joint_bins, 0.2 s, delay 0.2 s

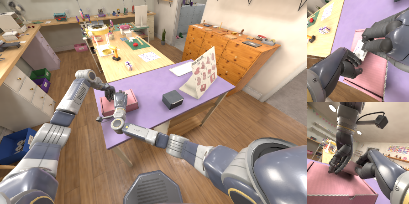R joints -26 38 -42 58 -70 -62 102, 619 135 932, 83 7 -55, 56 -12 82, 0, tips 14 45 121, 22 54 125, 4 56 125, -13 52 121, -27 53 109. L joints 24 65 -51 52 54 -78 -20, 642 202 893, -20 12 -97, -80 55 23, 10, tips 15 -35 124, 21 -59 125, 4 -59 125, -12 -60 122, -28 -62 109. Torso joints 570. Base. Head -10 49. Camera 111 -11 1428, 64 -11 -76, -17 -99 0

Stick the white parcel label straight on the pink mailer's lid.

128 128 128 129 128 129 127 0 129 128 129 128 126 127 128 127 128 128 126 128 128 127 128 128 128 128 128 128 128 128 30 128 128 128 128 128 128 128 128 128 128 128 128 128 128 128 128 128 128 128 128 128
